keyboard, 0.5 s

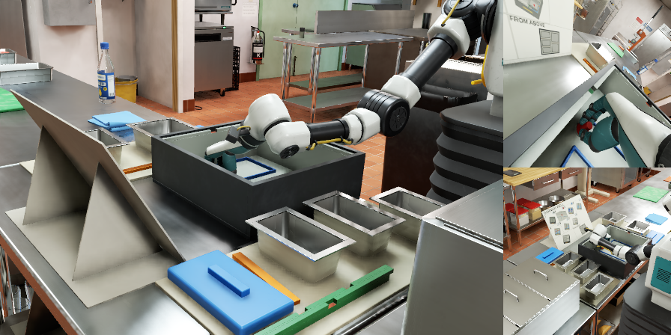R -56 455 1081, -5 100 3, -83 -6 56, 6, tips 14 35 123, 23 55 125, 5 58 125, -11 43 56, -22 42 51. Base. Camera 1395, 2 35 94, 100 -4 0

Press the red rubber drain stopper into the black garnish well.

> a1 r8 x6
